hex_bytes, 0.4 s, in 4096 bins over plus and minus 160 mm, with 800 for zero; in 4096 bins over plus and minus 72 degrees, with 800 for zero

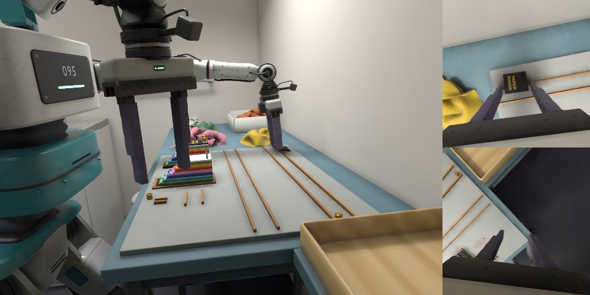R -101 135 408, 0 100 0, -72 0 -69, 68. L 188 256 975, 11 99 0, 5 -1 -100, 78. Base. Camera 294, -2 26 97, 100 7 0

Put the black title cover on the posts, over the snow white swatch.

800800800800800800781803809811800800800901800800800
